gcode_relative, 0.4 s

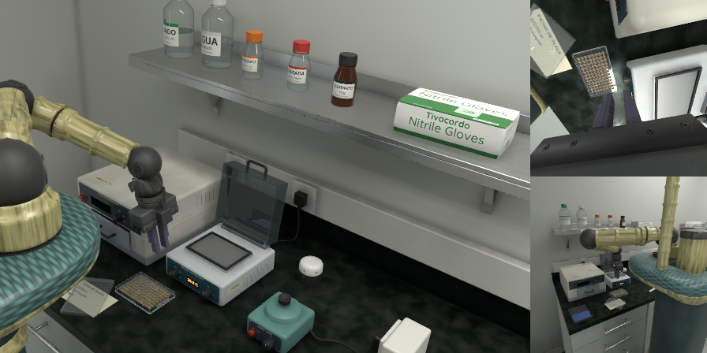R 426 70 1040, 9 -9 -99, 100 4 9, 18. Camera -289 -762 1796, 71 53 -46, 62 -78 6

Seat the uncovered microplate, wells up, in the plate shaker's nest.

G91 G1 X-40.0 Y8.9 Z-39.5 A-0.7 B4.0 C-0.7 S17.6
